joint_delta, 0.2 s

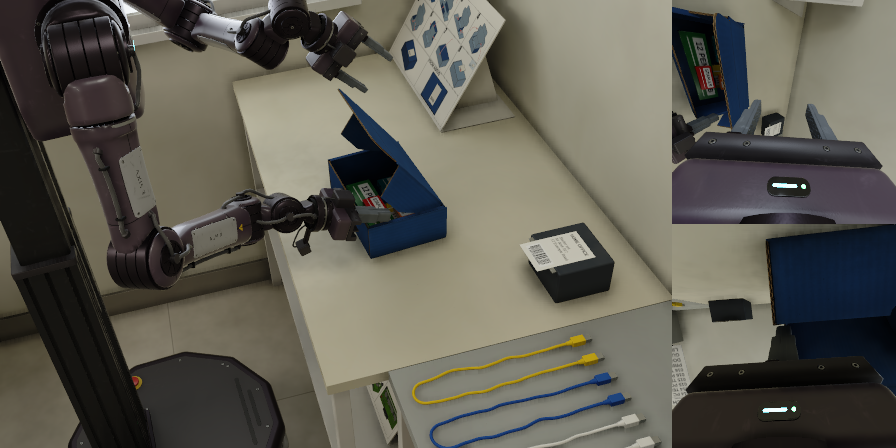R joints -2 20 -51 84 43 -12 25, 518 -119 98, 94 1 -34, -1 100 0, 0. L joints 39 15 -67 106 55 -91 -76, 555 6 342, 71 1 -71, 71 2 71, 64. Torso joints 859. Base. Camera 127 -1262 1099, 19 74 -64, 95 -31 -8

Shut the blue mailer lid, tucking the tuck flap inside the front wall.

R507488502467494515511500 L443440579428458576458500
